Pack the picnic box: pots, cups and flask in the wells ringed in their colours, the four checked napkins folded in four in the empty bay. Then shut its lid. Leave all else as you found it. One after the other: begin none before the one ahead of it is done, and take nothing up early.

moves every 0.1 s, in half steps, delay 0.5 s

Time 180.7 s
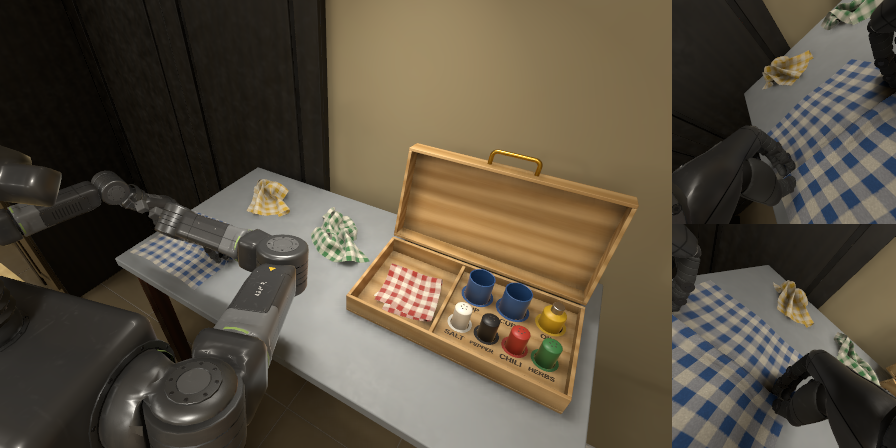C538 R420677441500600500550500587003t515535625i524553626m506554626r490540566l478539559e475624377 L376677471501600501438501421004t515466624i524447626m506447626r490460566l479461559e309625393

Rm499492496r500500497l501501497 Lt502482494i497509496m499508496
Rr500500497 Lr500500497
Rr500500497l500500498 Lr500500497l501499498
Rr500500497l500500498 Lr500500497l501499498
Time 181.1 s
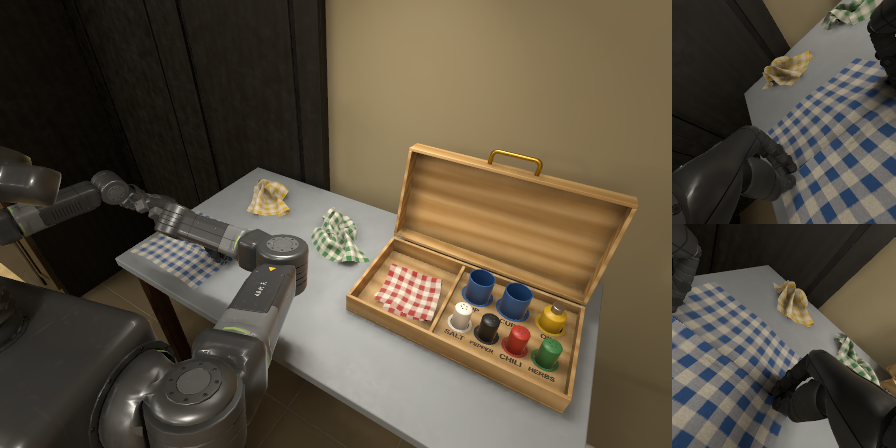C538 R420677441500600500550500587000t515536626i525550626m507551626r490540566l478539559e475624377 L376677471500600501438501421000t515465625i525451625m507450626r490460566l479461559e309625393

Rr500500497l500500498 Lr500500497l500499498
Rl500501498 Lr500500497l500500498
Rr500501498l500501498 Ll500500498
Lr500499498l500499498
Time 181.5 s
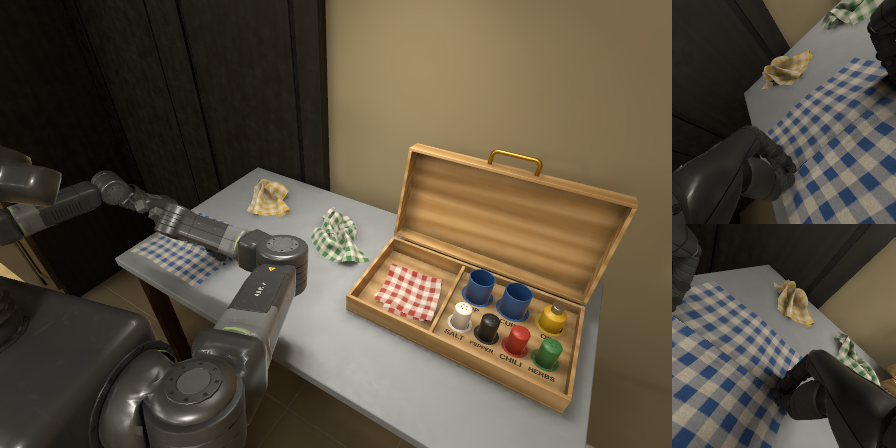C538 R420677441500600500550500587000t515544624i524547625m507548625r490540562l479540556e475624377 L376677471500600500438501421000t515462625i524452625m506452625r490460563l479460556e309625393

R504502499t501509496i498497499m499498498 L502504498r500499498l500499498
R504496499t500493500i501509502m500511501r500500503l500500502 L502502498
R504488499t501481501i501524501m501526502r500499504l500499504 L502498498r499499499
R504480497t501476501i501525500m501522501r500499508l501498504 L502494498
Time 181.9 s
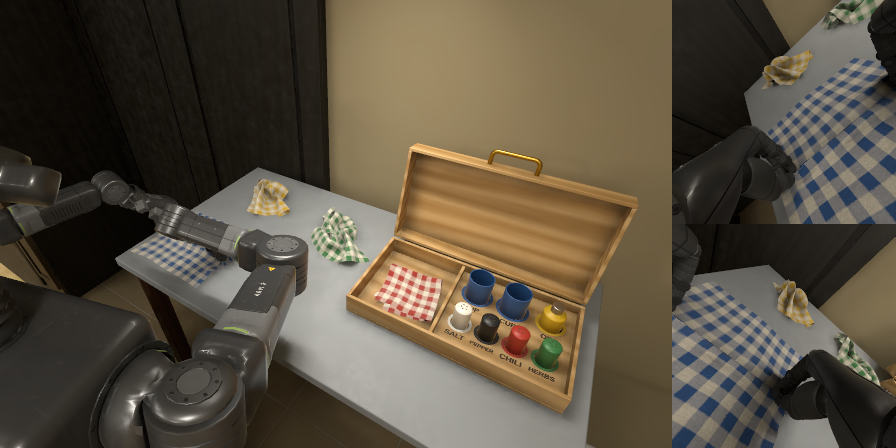C538 R420677441500600500550500587000t515544624i525547625m507548625r490540559l479540553e475624377 L376677471500600500438501421000t515462625i524452625m506452625r490460559l479459553e309625393

R502476498t500478501i499522499m500517500l501498504 L501490496r500498499
R501476496i498512499m499508499r499501503 L501486496
R501478496r499501501l500500502 L501486496
R502478498 L500486498
R500478498l500500501 L500488498
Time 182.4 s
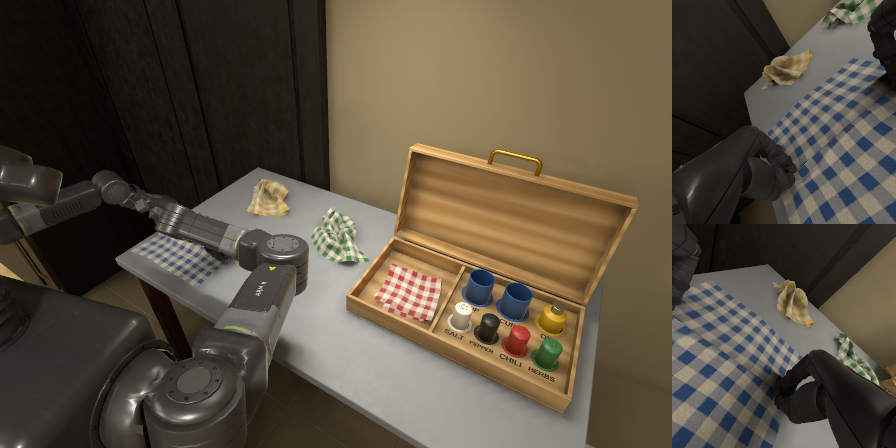C538 R420676441500600500550500587004t515538624i525555627m507559626r491540560l478540554e476624377 L376677471500600500438500421000t515462624i524452625m506452625r490459557l478459551e309625394

R500480498l500500501 L502490498
R502486498 L502492498r499499500
Li498504498m500503497
hold
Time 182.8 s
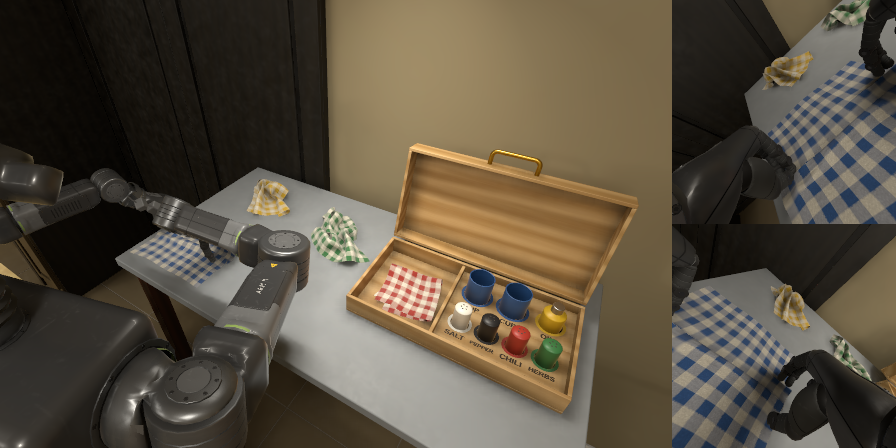C538 R420672441500600500550500587045t515517625i524577626m506577625r490540566l479539558e476622377 L376675471500600500438500421000t515458623i524452625m506454624r490457556l478458551e309624393

Lt501493498i499503499m500501499r500499498l500499499
Lt500500499i500501500m499498501r500500499
Li500501500r500501501l500501501
Li500501499r500502503l501502503
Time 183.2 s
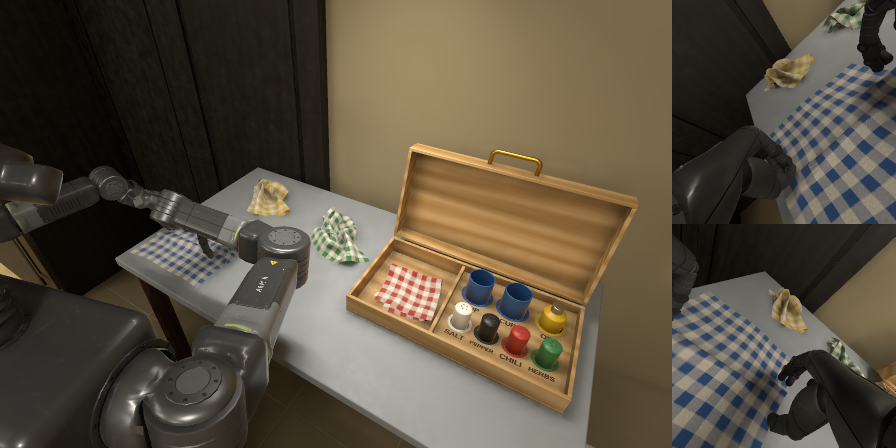C538 R420668441500600500550500587046t515516625i523577626m506577625r490540566l479539559e476620378 L376673471500600500438500421000t515458623i524452625m506454624r490457556l478458551e309623393

Lr500501504l501502503
Lr500501503l501501503
Lt501499500i499500500
hold
Li499501500
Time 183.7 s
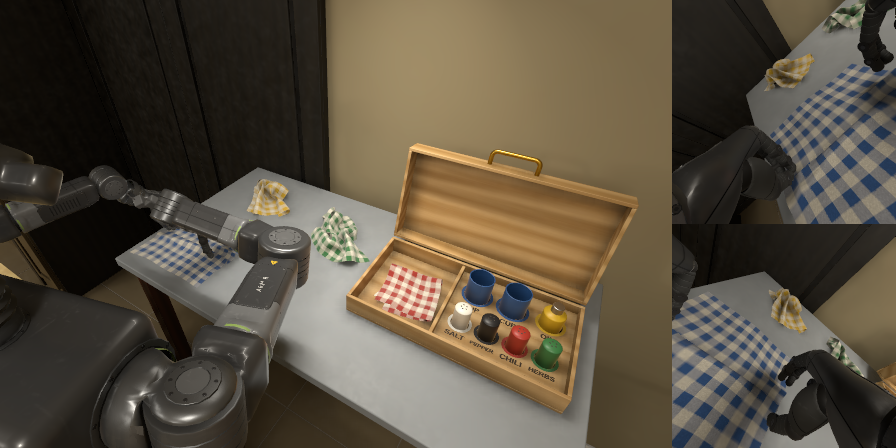C538 R420668441500600500550500587046t515516625i523577626m506577625r490540566l479539559e476620378 L375673471500600500438500421000t515459623i524451625m506451625r490457556l478458550e309623393

Lt501498500
Lt500501500i500499500m501497500r500500501l500500501
Lt500511501i502489501m501488501r500500502l500500502
Lt500520501i501481501m501480501r500500503
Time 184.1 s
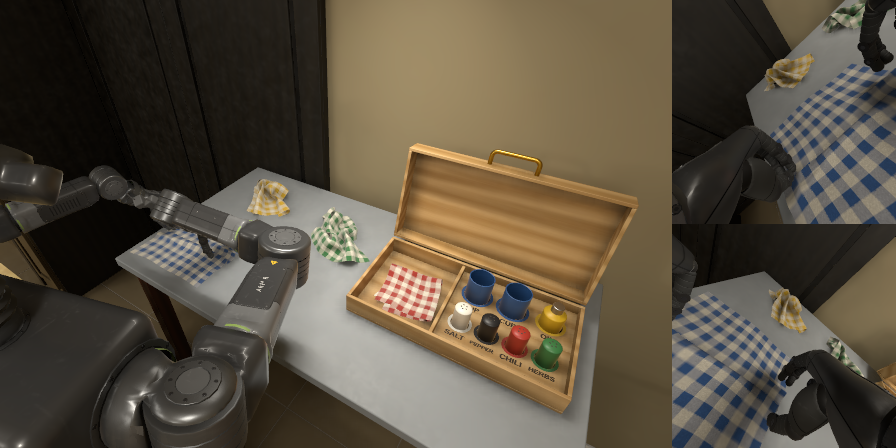C538 R420668441500600500550500587046t515516625i523577626m506577625r490540566l479539559e476620378 L375673471500600500438500421000t516459623i524450625m505451625r490459560l479460554e309623393

Lt500521501i500479501m500479500r500499503l500500502
Li499486499m500485500r500500502l500500502
Li499492499m500492500r500500502
Ll500500502
Lr500501501
Lr500501501l501500501
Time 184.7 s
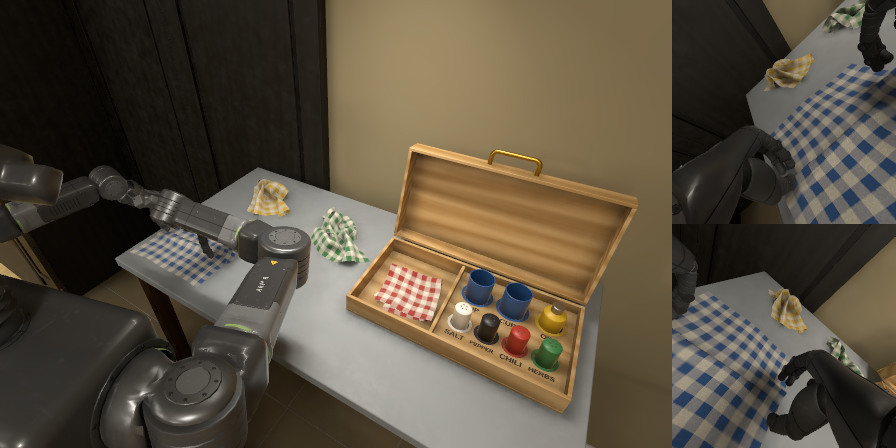C538 R420668441500600500550500587046t515516625i523577626m506577625r490540566l479539559e476620378 L376673471500600500438500421013t516468624i525440626m506440626r490459562l478460556e309623393

Ll501501501
Lr500501501
hold
hold
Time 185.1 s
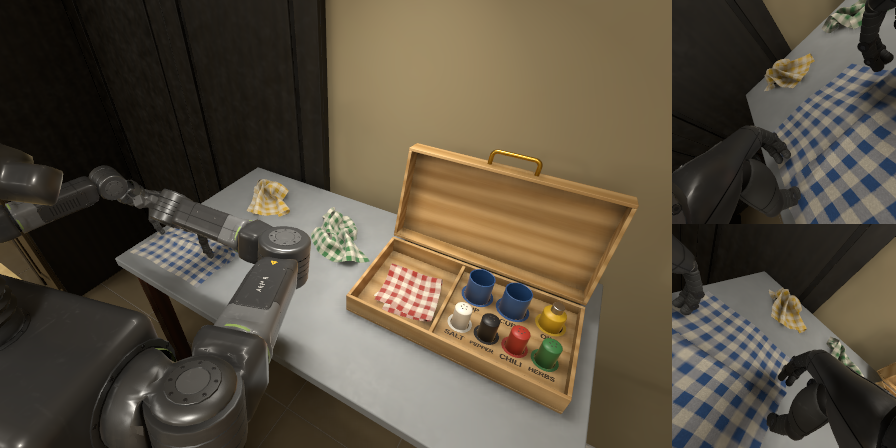C538 R420668441500600500550500587046t515516625i523577626m506577625r490540566l479539559e476620378 L376673471500600500438500421042t515482624i524425625m506425625r490458565l478460559e309623393

R500506500t500502500i500499500m500499500 L504500497
R500514502500496500500t500507499i500497500m500497500r500500499l500500499 L504504497
R501518504t500502500i500499500m500499500r501500500l501500500 L504508497
R501518504502496500500e498502500 L504508497500502500500
R500520502502496500500t500498500l500500501 L503508495
R501518504500496502500 L503506495
R502516502500496502500r499500500 L502504498
R500514500 L502506498
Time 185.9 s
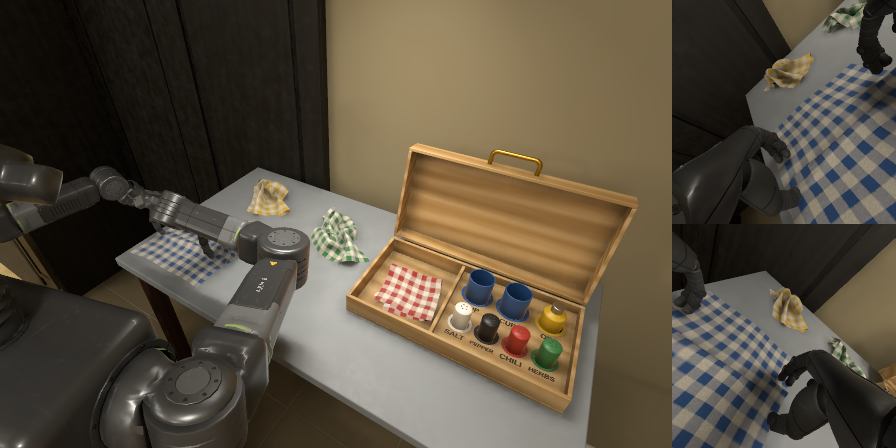C538 R420670441500600500549500587043t515518625i523576626m506576625r490540566l478539559e476621377 L376674471500600500438500421042t515482624i524425625m506425625r490460566l479461560e309624393

R502514498 L502506498
R500510498500500500500 L501506496
R502506498 Lt500499500
L502506498t500499500m500499500
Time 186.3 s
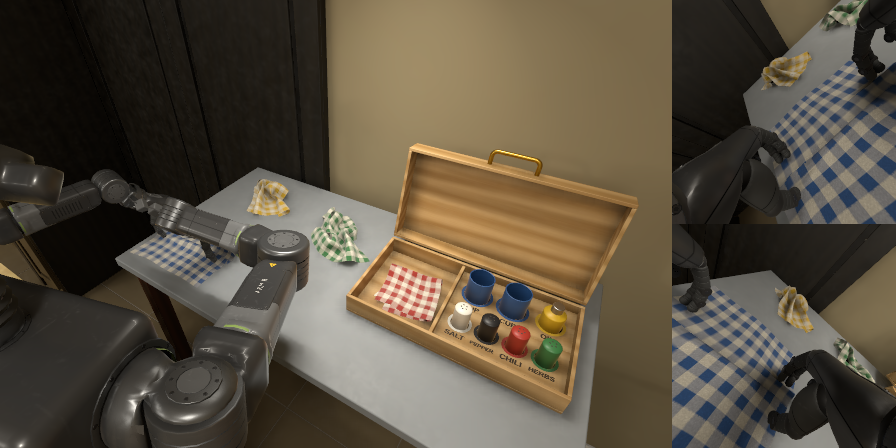C538 R420675443500600500546500589043t515518625i523576626m506576625r491540566l479539560e476622377 L376676471500600500438500422042t515482624i524425625m506425625r490460566l479461560e309625393

R502506498
Rt500499500
Li500499500
Rt500505500i500495500m500495500 Lt500495500i500505500m500504500
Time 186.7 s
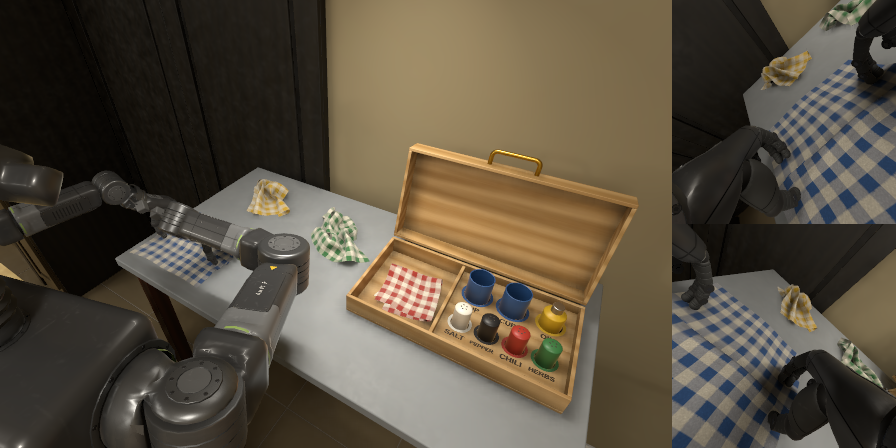C538 R420677443500600501545500589043t515518624i523576626m506576625r490540566l478539560e476624377 L376677471500600500438501422042t515482624i524425625m506425625r490460566l479461560e309625393

hold
Ri500495500m500495500 Lm500505500
Rt501505500i500495500m500495500 Lt500495500i500505500m500505500
Ri500495500m500495500 Li500505500
Rt501504500i500494500m500495500 Lt500495500i500505500m500504500
Rt500505500i500494500m500495500 Lt500495500i500505500m500505500
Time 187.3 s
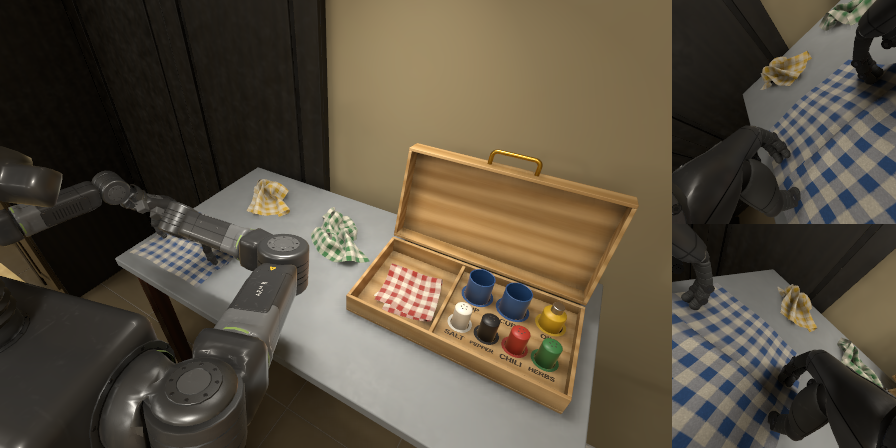C538 R420677443500600501545500589042t515518624i523575626m506575625r490540566l478539560e476624377 L376677471500600500438500422041t515482624i524426625m506425625r490460566l479461560e310625394

Rt500505500i500494500m500495500 Lt500495500i500505500
Rt500505500i500494500m500495500 Lt500494500i500505500m500505500
Rt500505500i500494500m500495500 Lt500494500i500505500m500505500
Rt500505500i500494500m500495500 Lt501493500i500505500m500505500
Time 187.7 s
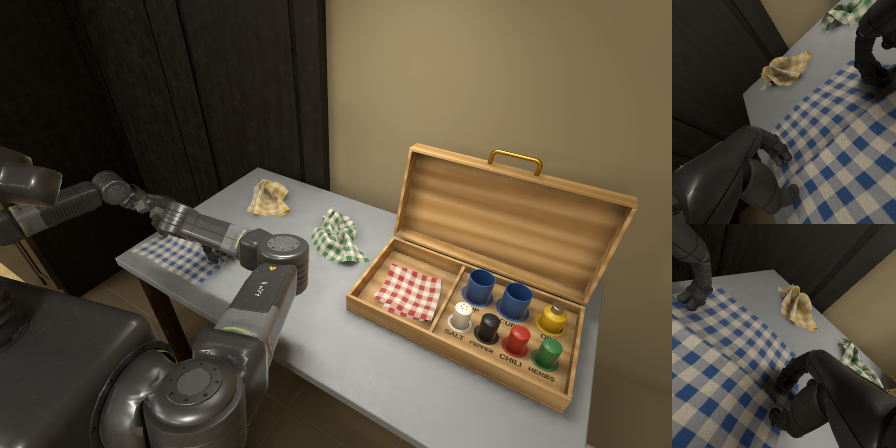C538 R420677443500600500545500589031t515523624i523569626m506568625r490540566l478539560e476624377 L376677471500600500438500422031t515478624i524432625m506432625r490460566l479461560e310625394

Rt500506500i500494500m500495500 Lt501493500i500506500m500505500
Rt500506500i500494500m500495500 Lt501492499i500506500m500505500
Rt500506500i500494500m500495500 Lt500492499i500506500m500505500
Rt501507500i500493499m500495500 Lt500492499i500506499m500505500
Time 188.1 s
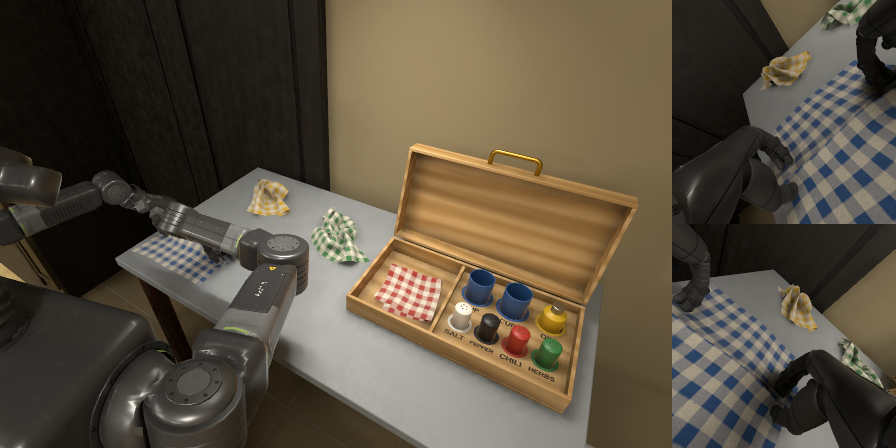C538 R420677443500600500545500589020t515527625i523562626m506562625r490540566l478539560e476624377 L376677471500600500438500422022t514475625i524438625m506437625r490460566l479461560e310625394

Rt501504499i500493498m500494499 Li500506499m500505500
Rt501503499m500494499 Lt500493500i499506499m500505500
Rm500493499 Lt500492500m500506500
Rt501508498i499499500m500498499 Lt501492498i499503499m500503499
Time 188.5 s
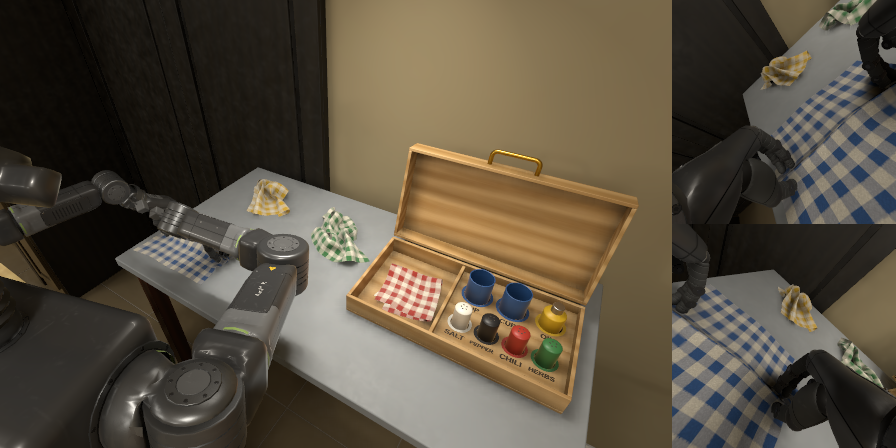C538 R420677443500600500545500589009t514531625i524555626m506556626r490540566l478539560e476624377 L376677471500600500438500422011t515470625i524445626m506443625r490460566l479461560e310625394

Rt501514496i498496498m499497497r500500498l501501498 Lt501483495i498507497m499508496r500499498l500499498
Rt502521494i497493497m499494496r500500497 Lt502476491i497509496m498511494r500500497l501500497
Rt502522493i497492497m499493496l501501497 Lt502475491i497509496r500500497l501500497
Rr500500497 Lr500500497l501500497
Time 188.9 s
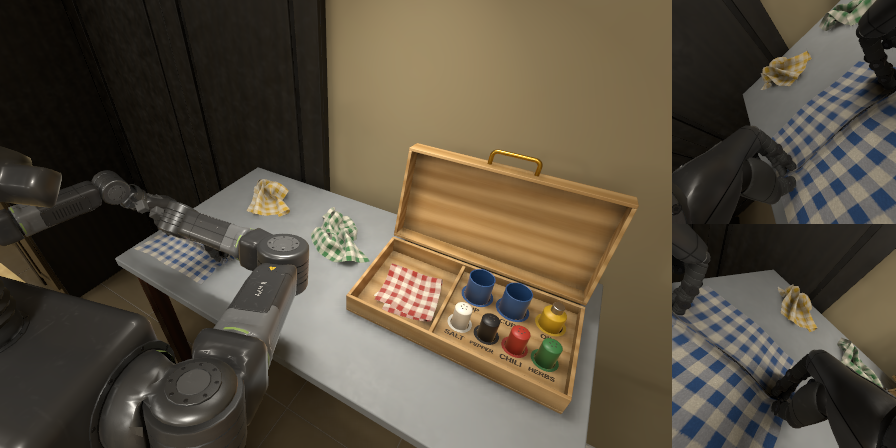C538 R420677443500600500545500589003t515532625i524548625m506552626r490540566l478539560e476624377 L376677471500600500438500422003t515467625i525450626m507448626r490460566l479461560e310625394

Rm499492496r500500497l501500498 Lr500500497
Rl500500498 Lr500500497l500500498
Rr500500497l500500498 Lr500500497l500500498
Rl500500498 Lm501507496l500500498
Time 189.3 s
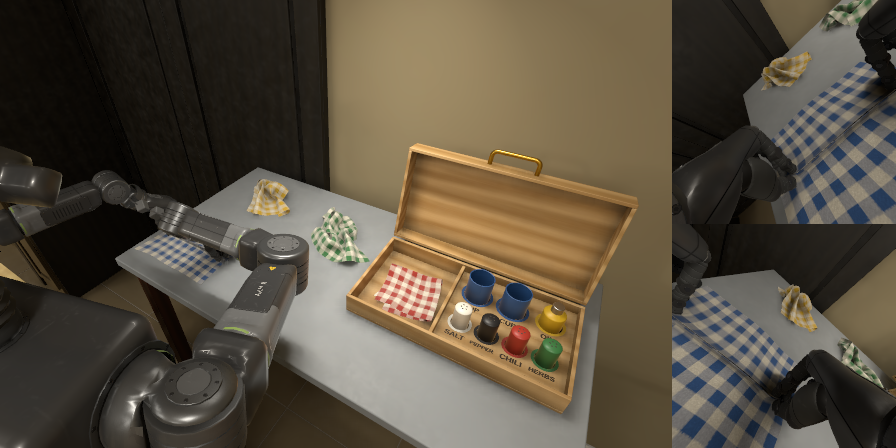C538 R420677443500600501545500589000t515534625i523547625m506551625r490540564l479540558e476624377 L376677471500600500438501422000t515467626i524453624m506450626r490460564l479461558e310625394

Rr500501497l500501498 Lr500499497l500499498
Rr500501497l500501498 Ll500499498
Rl500501498
Rr500501498l500501498 Lr499499499l500499499
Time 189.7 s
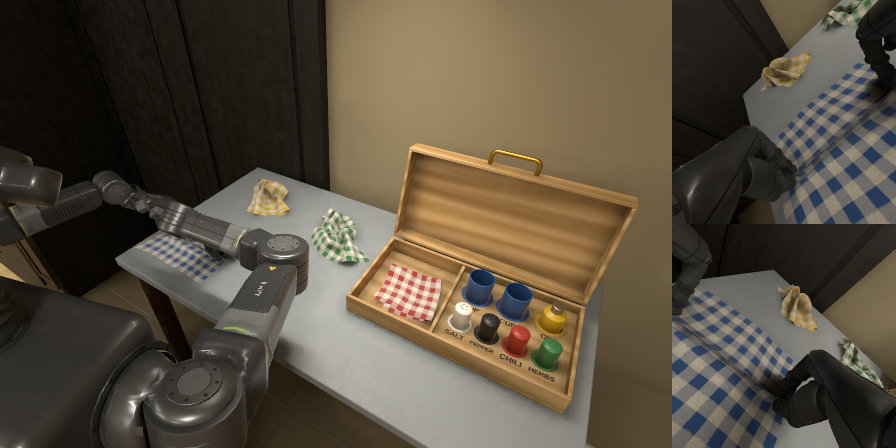C538 R420677443500600501545500589000t515535625i523548625m506551625r490540561l479540556e476624377 L377677471501600500438501422000t515466626i524455624m504454625r490460561l479461555e310625394

R504500497 L499500496l500499499
R504492497r500501499 L499492496r500499499
R504482497r500502499 L500482498r500498499l500499499
R504474497 L500474498
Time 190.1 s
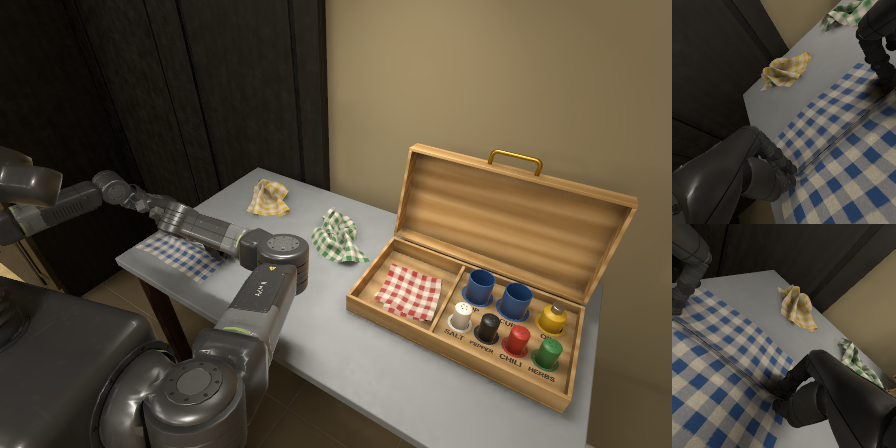C538 R420677443500600501545500589000t515535625i523548625m506551625r490541558l478541553e476624377 L377677471501600500438501422000t515466626i524455624m506454625r490459558l479460553e310625394

R503470495 L499468496
R501470496 L499470496
R502474498 L502474498
R502480498 L502480498
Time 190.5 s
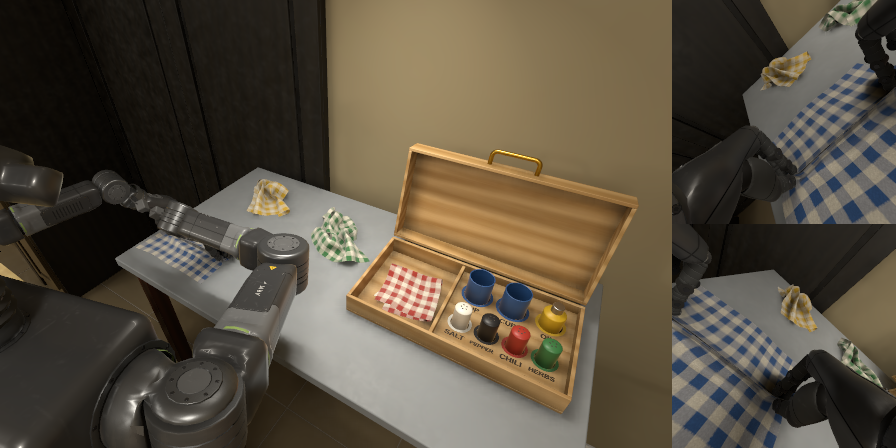C538 R420676443500600500545500589000t515535625i523548625m506551625r490542556l478542551e476623377 L376676471500600500438500422000t515466626i524455624m506454625r490458557l478459551e309625394

R502486498 L502486500
hold
R502498498 L500496498
hold
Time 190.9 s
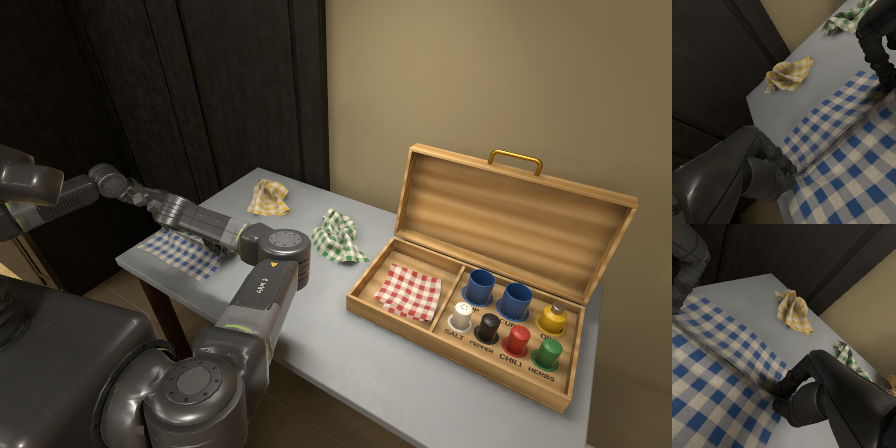C538 R420671443500600500545500589000t515535625i523549625m506551625r490543555l478542551e477621377 L376671470500600500438500422000t515466626i524455624m506454625r490457556l478458551e309623394

hold
hold
hold
hold
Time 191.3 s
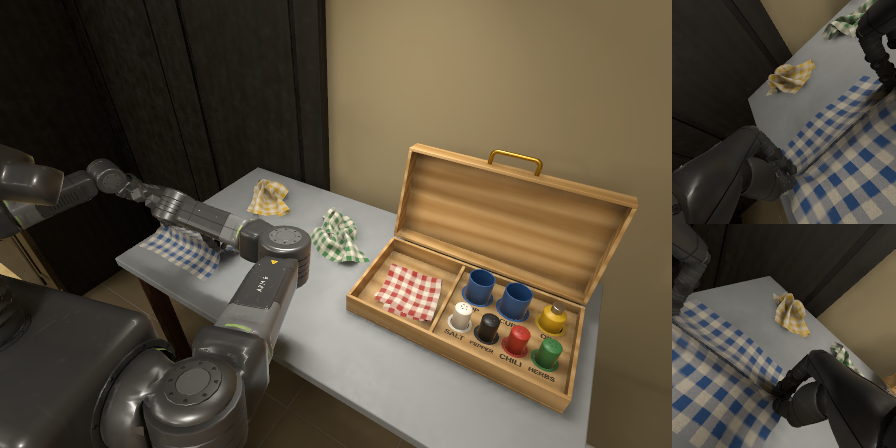C538 R420668443500600500545500589000t515535625i523548625m506551625r490543555l478542551e477620378 L376668471500600500438500422000t515466626i524455624m506454625r490457556l478458551e309622394

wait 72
R502504498 L502504498
R502512498 L502512498
R502518498 L502518498
R502520498 L502518498
R502520498e496504499 L502520498e502502500
R501518496 L500520498
R502514498 L500514498
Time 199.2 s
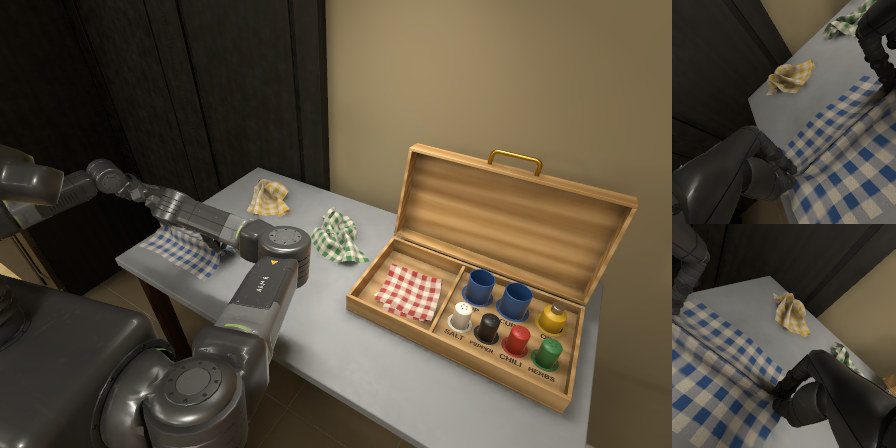C538 R420669443500600500545500589000t515535625i523548625m506551625r490543555l478542551e477620378 L376669471500600500438500422000t515466626i524454624m506454625r490457556l478458551e309622394

R504514497 L501514496
R502512498 L502510498
R502510498 L502510498
hold
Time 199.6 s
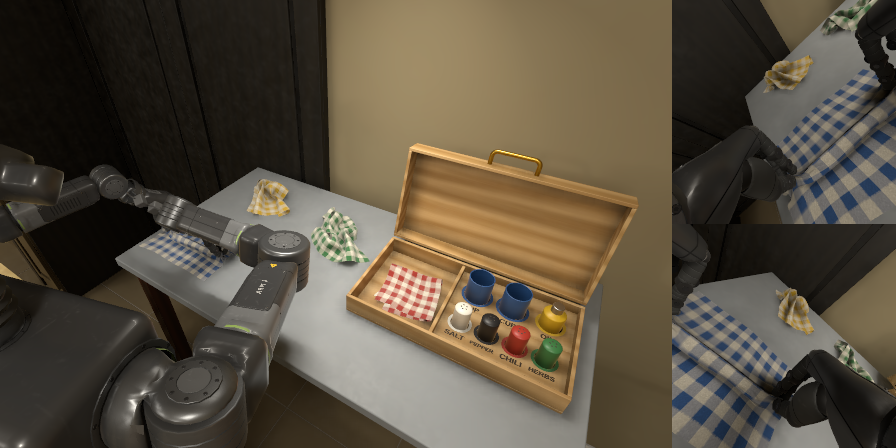C538 R420674443500600500545500589000t515535625i523548625m506551625r490543555l478542551e476622377 L376673471500600500438500422000t515466626i524454624m506454625r490457556l478458551e309624394

R502508498
hold
hold
Rt502515495i499496498m500496497r500499501 Lt502481494i498502499m500502498r500500501l500500501
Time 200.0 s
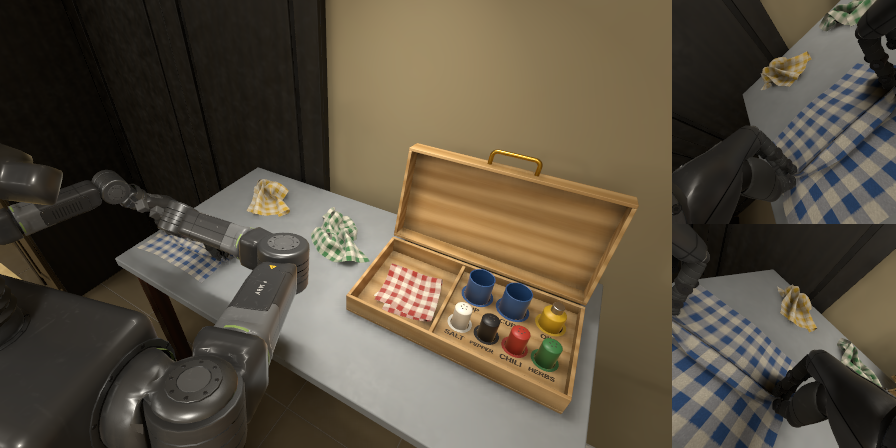C538 R420677443500600500545500589000t515535625i523548625m506551625r490543555l478542551e476623377 L376677471500600500438500422000t515466626i524455624m506454625r490457556l478458551e309624393

Rt501494501i502517504m501516502r500498504l500500502 Lt500503500i502484504m501481503r500501502l501502502
Rt500470501i503540502m501532502r500498507l501497505 Lt500528500i502457504m501460503r500501505l501503507
Rt500461500i502544500m500541500l501497507 Lt500538499i501455502m500458501r500502505l501502507
Rt500464498i500540496m500535497 Lt501540497i501463497m499467498r500501504
Rt500484498i498526493m499526496r500500502l500500504 Lt501521497i498476494m499475495
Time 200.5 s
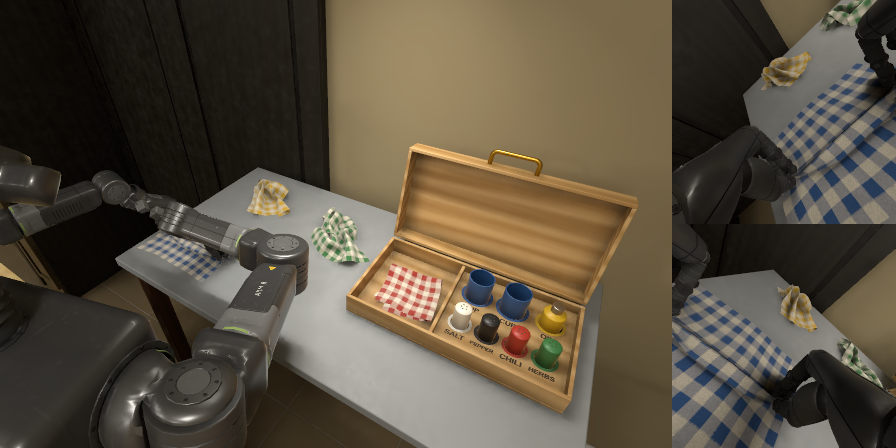C538 R420677443500600501545500589000t515535625i523549625m506551625r490543555l478542551e476623377 L376677471500600500438500422000t515466626i524455624m506454625r490457556l478458551e310625394

R504506499t500495499i496519492m500510498r500500502 Lt500505499i497483494m499489498r500500502l500500502
Ri499505498m500499501r500499503 Lt501498500i496489494m500498500r500500502
Rt500504501i500493502 Lt499496501i499499499r500500502
Rt500509502i501487504m500492502r500500499l501500498 Lt499496501i501505502m501504502r500500502
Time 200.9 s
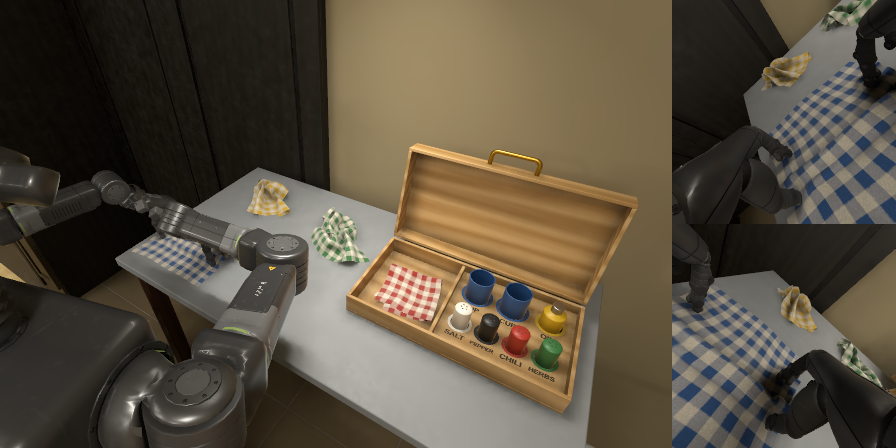C538 R420677443500600501545499589063t515506626i525583629m506586627r490541562l479539557e476623377 L376676471501600501438501422061t515493626i525418629m507415627r490459561l479461557e309625394

Rt500507501m500494501r500500497 L501502496
Rt500504501i500496501l501500497 Li501504502m500504501r500501501
Rt500502500m500498500r500500497 Lt500498500r500501501
Rt500501500i500501500l500501498
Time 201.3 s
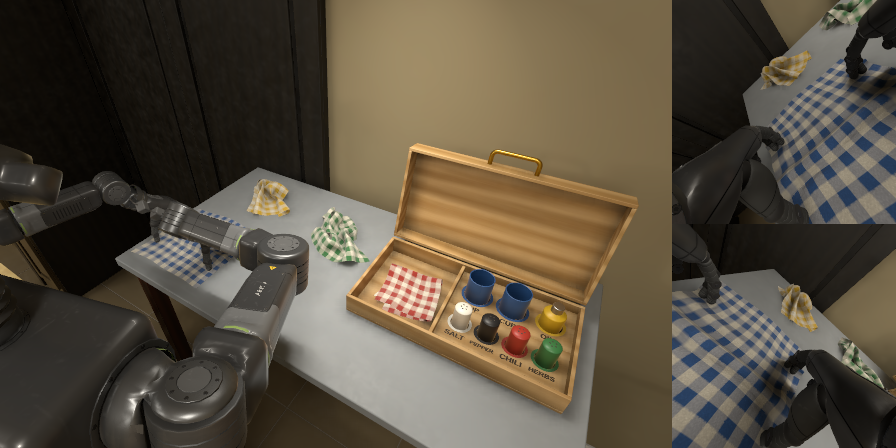C538 R420677443500600500545500589092t515496624i523604623m506601624r490541565l478539560e476624377 L376677471500600500438500422091t516505624i522397622m506400624r490459564l478461560e309625393

Rt500500499m500500501r500501500l500501499
Lm500503500
Rr500500502l500500501
Rm500499500l500499502 Lt500500501m500503501
Lt500501500
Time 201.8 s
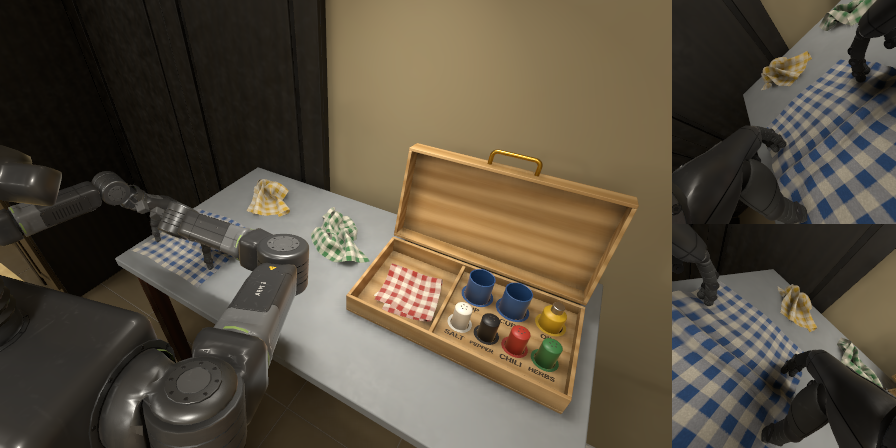C538 R420677443500600500545500589079t515500625i523592626m506596625r490540562l479539556e476624377 L376677471501600501438501422084t515502624i524403625m506403625r490460566l478461560e309625393

Rr499500501
Ri500499499
Rr500500501l500500501
Lm500501500
Rt500502500m500498500r500500501 Lt500501500
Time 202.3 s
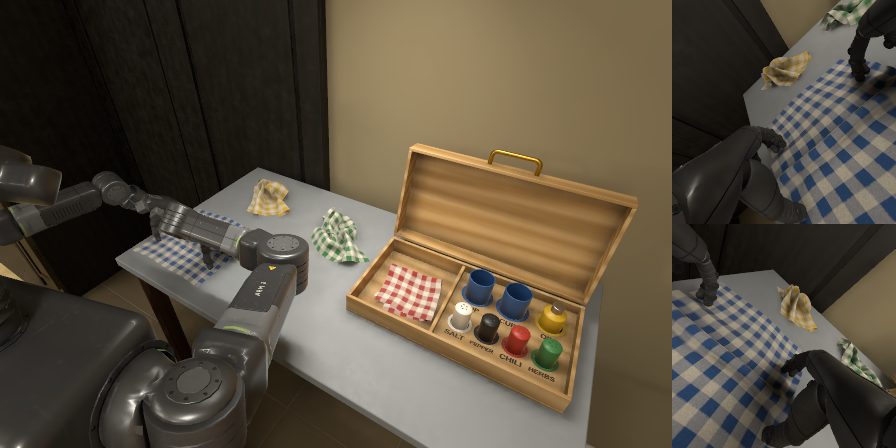C538 R420677443500600501545499589080t515500624i523593626m506596625r491541563l479540557e476624377 L376677471500600501438501422083t515501625i524403625m506404625r490460566l478461560e309625393

Ri500499500
hold
Rm500497501 Lm500500501
Rt500502501
Lt501500500
Rt500502500
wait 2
Lm500499500
Ri500499500
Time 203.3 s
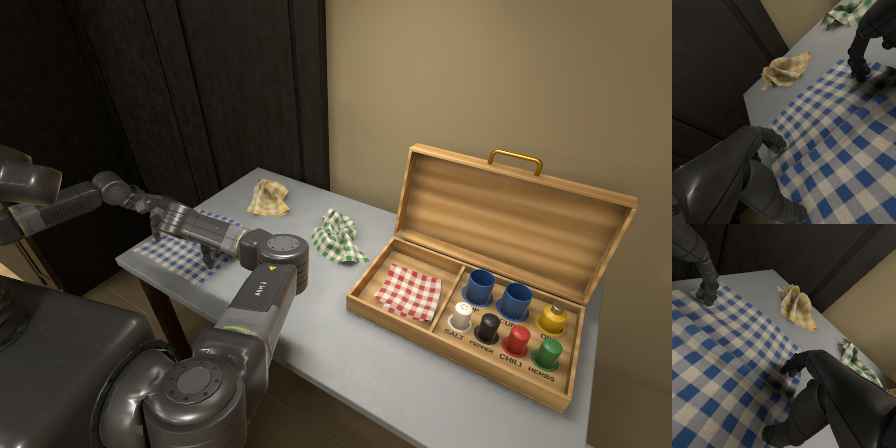C538 R420677443500600501545499589077t515501625i523591625m506595625r490541565l478539559e476624377 L376677471501600501438501422084t515503624i524403625m506404626r490460566l478461560e309625393

hold
hold
Rm500497500
Rt500502500
hold
Ri500499500
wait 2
R502498498i500499500 L502498498
R502490498t500502500 L502490498t500499500
R502484498m500498500 L502484498
R502482498t500498500i501503500r500500501l501500501 L503482495t499500500
R501488496t500493500i501507500m500505500 L503486495t500501500
hold
Ri500504500
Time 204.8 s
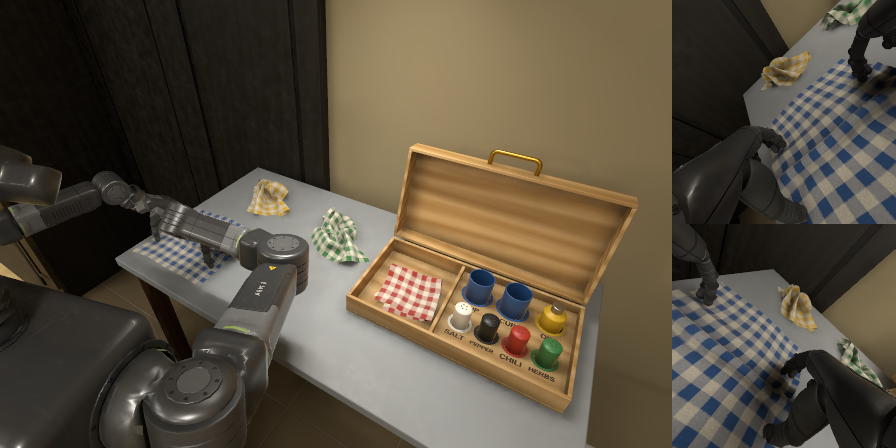C538 R420677443500600500545500589073t515503624i523589625m506593625r490541565l478539559e476624377 L376677471500600500438501422084t515503624i524403625m506403625r490460566l478461560e309625393

R500498498
hold
hold
R503492504500498500500t500504500i500496500m500497500 L502492502t500497500i500504500m500502500
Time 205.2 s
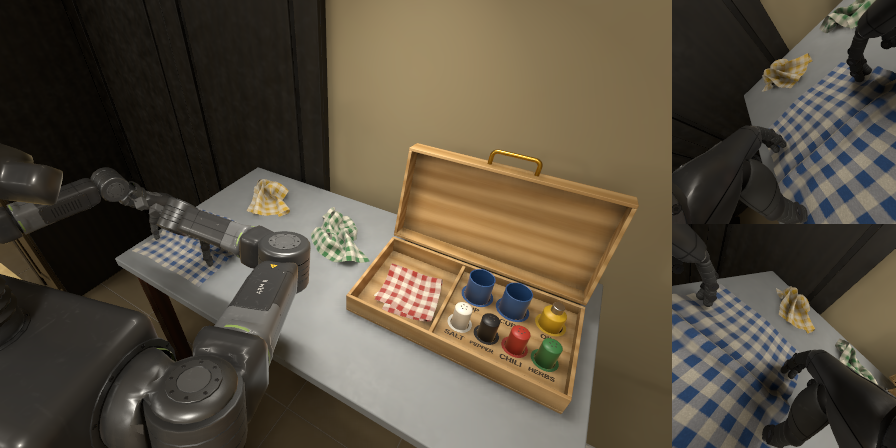C538 R420675443500600500545500589079t515500624i524594625m506594625r490541566l479539559e476622377 L376675471500600500438500422085t515503624i524403625m506403626r490460566l478461560e309624394

R503488507500496500500t500510500i500490500m500491500 L505488503500498500500t500492500i500510500m500508500
Rt500514500i500487500m500487500 L505490503t500488500i500513500m500511500
Rt500513500i500487500m500488500 Lt500489500i500513500m500511500
Rt500512500i500487500m500488500 Lt500489500i500513500m500512500
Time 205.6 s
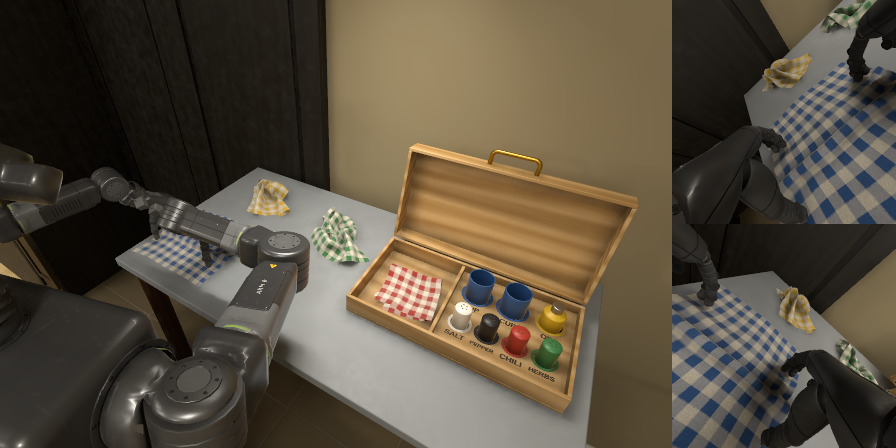C538 R420675443500600500545500589084t515497624i524596625m506597625r490541566l479539560e476622377 L376675471500600500438500422085t515503624i524403625m506403626r490460566l478461560e309624394

Rt500511500i500488500m500488500 Lt500490500i500512500m500512500
Rt500510500i500489500m500488500 Lt500490500i500511500m500512500
Rt500508500i500495500m500495500 Lt500490500i500504500
Rt500502500i500497500m500495500 Lt500492500i500504500m500506500
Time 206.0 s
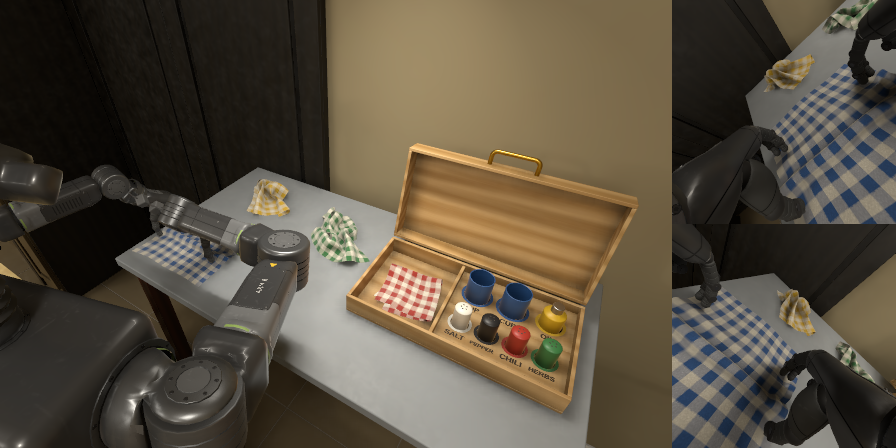C538 R420673444500600500544500590062t515508624i524585625m506586625r490541566l479539560e476622377 L377673472500600500438500421065t515494625i524415625m506412626r490460566l478461560e310624394

Rt500502500 Lt500497500i500502500m500504500
Rm500499500 Li500501500m500502499
Rt501507499i499496499m500497499r500500499l500500498 Lt500495499i500503500m500504499r500500499l501500499
Rt500501500i500499500m500499500r500499500l499500500 Lt500499500i500499500m500501500r500499500l501500500
